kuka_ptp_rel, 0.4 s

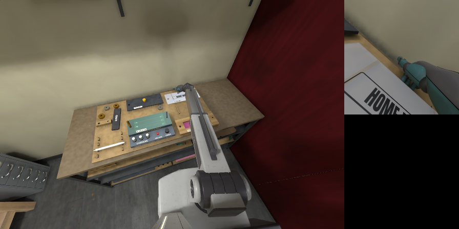R joints 4 77 284 26 -35 -35, 923 4 829, 15 5 -99, 95 27 16, 0, tips 64 96 80, 22 63 103, 5 64 108, -12 60 102, -33 78 107. Torso joints 686. Base. Camera 28 164 1658, 60 -6 -80, -9 -100 0

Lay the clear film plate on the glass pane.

PTP_REL {A1 0.04, A2 1.24, A3 -8.8, A4 -5.96, A5 -6.39, A6 4.90}
